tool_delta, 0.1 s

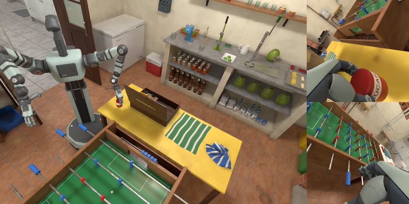R -733 963 719, 0 100 0, 37 0 -93, 81, tips 13 -10 103, 18 89 104, 3 90 105, -11 90 102. L -231 1162 1135, -1 100 0, -62 0 79, 51, tips 13 -9 105, 20 -73 105, 5 -72 105, -9 -36 47. Base. Camera 1281, 6 71 70, 100 -8 0

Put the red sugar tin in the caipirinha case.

R499500500 L474521489499501518485t502471494i499515499m500515497r500500500 B500500500
